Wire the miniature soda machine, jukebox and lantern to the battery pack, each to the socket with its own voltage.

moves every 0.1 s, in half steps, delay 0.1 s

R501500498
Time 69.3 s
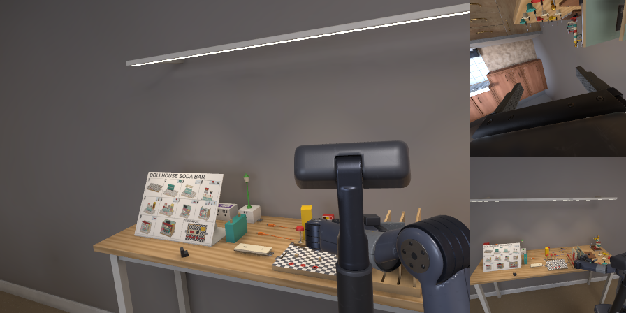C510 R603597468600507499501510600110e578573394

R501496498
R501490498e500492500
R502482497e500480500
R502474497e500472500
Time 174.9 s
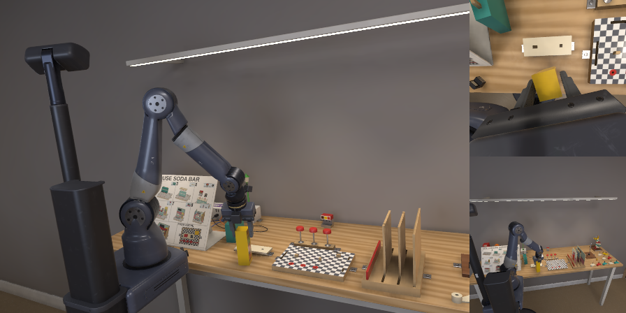C510 R496628564507595530597500476051e441505547

hold
R500500500500500500497
hold
R500500500500500500497
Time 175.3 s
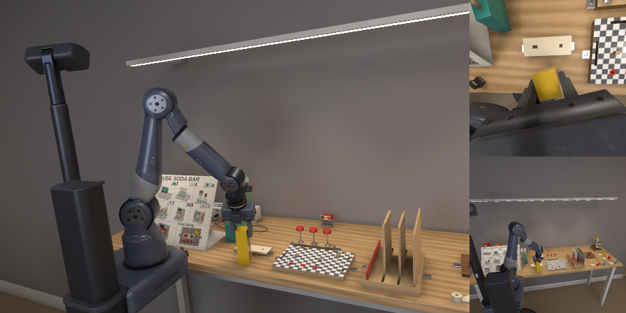C510 R496628564507595530597500476045e441505547

hold
R500498500500500500497
hold
R500500500500500500497
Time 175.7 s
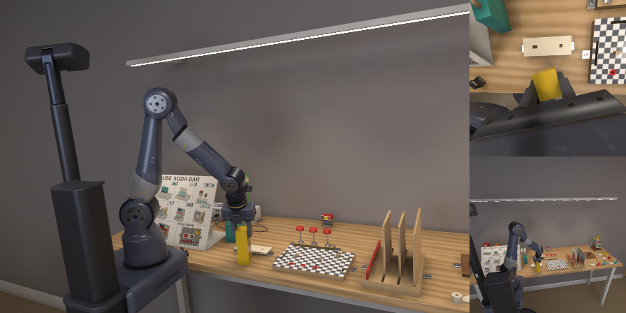C510 R496628564507595530597500476040e441505547

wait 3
R500490500
R502478504
R509462514
R520450527
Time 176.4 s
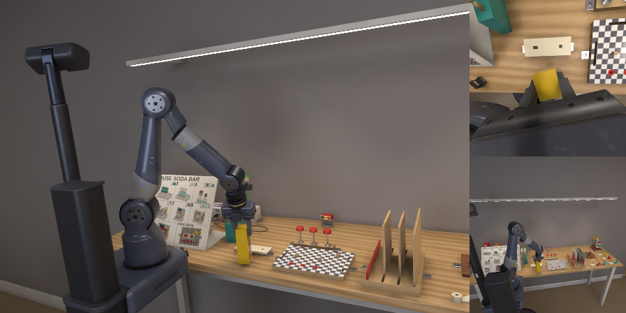C510 R496626564507595530597500475040e439504547

R537450545
R548458560500498500500
R555472570
R558484576
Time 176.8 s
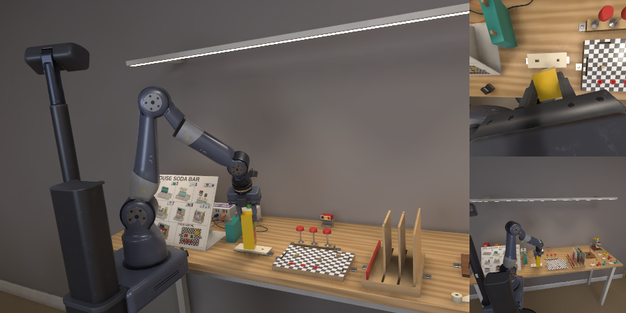C510 R503615573507595530597500476040e437504549

R562492578
R561496575501498498500
R561498575
R564498575
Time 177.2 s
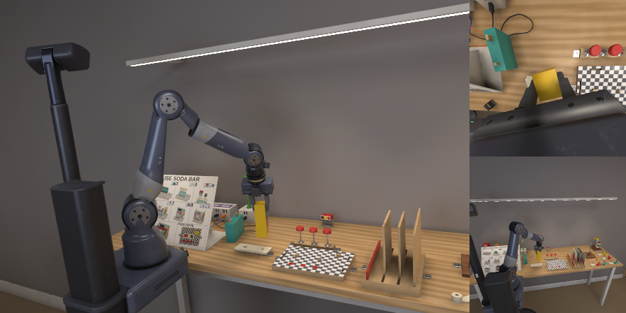C510 R516613590507595530597500477040e447507556

R567498567
R572500561500498500500
R582502548
R589504531
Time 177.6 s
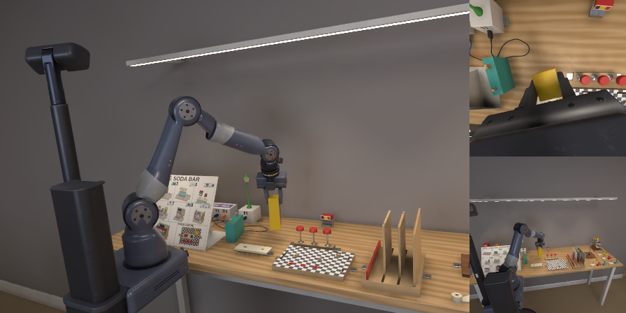C510 R531613605506595530598500478040e459515563

R590510509
R586520491501498498500
R576536482
R557548480
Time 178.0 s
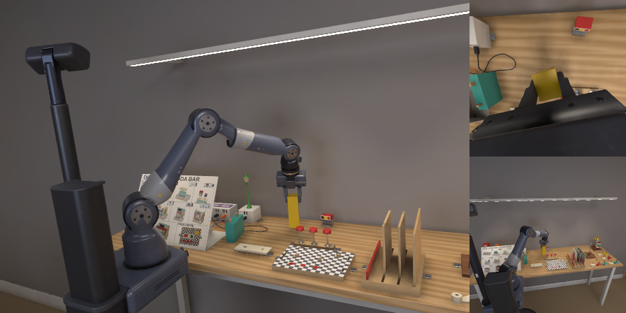C510 R550616609506595530598501479040e473527567

R534550485
R516544492
R504528498
R498512499501500498520
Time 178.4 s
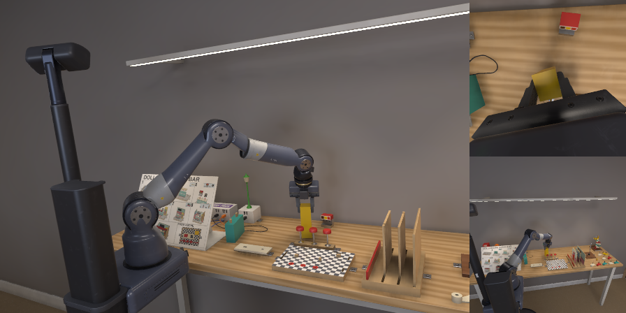C510 R559626606506595530598501479040e482536567

hold
R498502499500500500500
hold
hold
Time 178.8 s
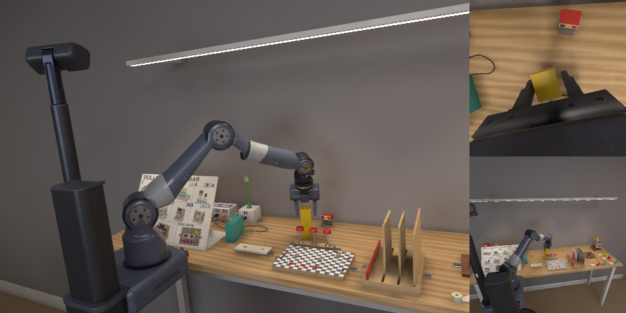C510 R560628606506595530598500479060e482537567

hold
hold
hold
R496496499
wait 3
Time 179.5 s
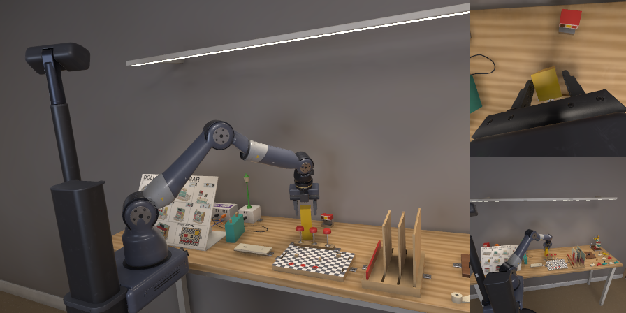C510 R559628606506595530598500479060e482536567

R496486495
R496472489
R493448482
R491430476
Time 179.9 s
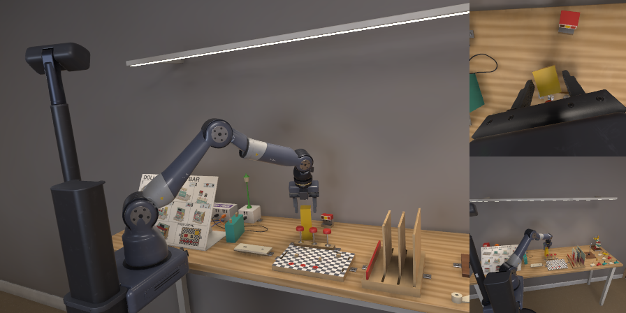C510 R559624604506595530598500479060e481535566

R487416468
R481418466
R483436473
R487456480
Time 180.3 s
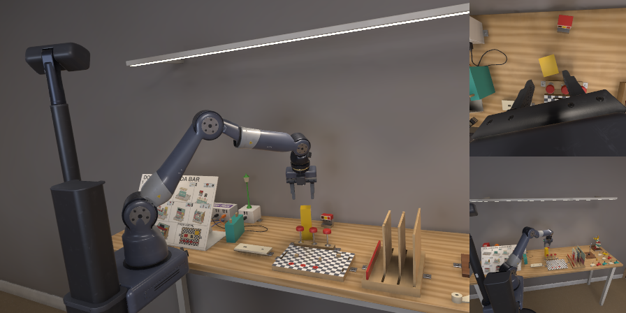C510 R556607598507595530598500479060e475527562

R494480491
hold
hold
hold
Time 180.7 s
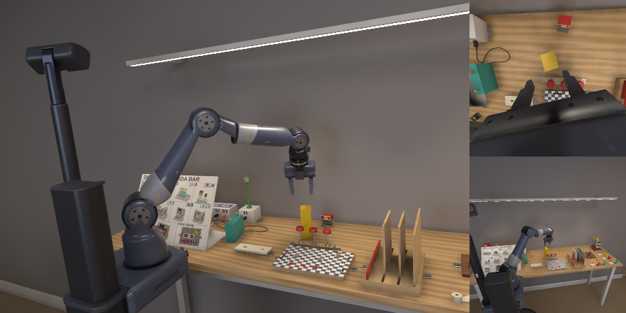C510 R555603596506595530598500479060e472524560

R498498499
hold
hold
hold
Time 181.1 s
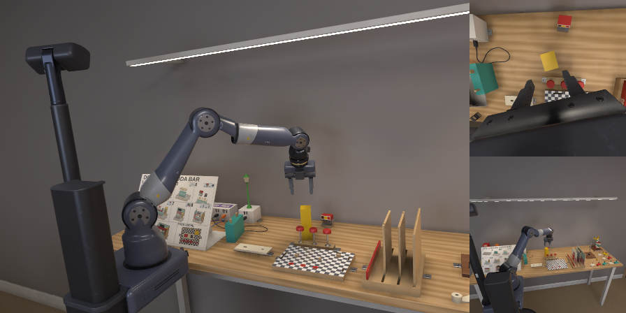C510 R555603596506595530598500479060e472524560

hold
hold
hold
hold
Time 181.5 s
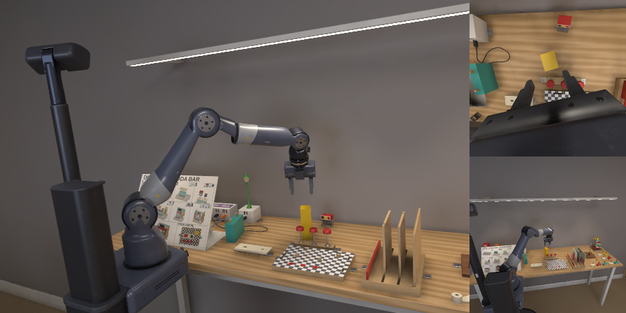C510 R555603596506595530598500479060e472524560

done
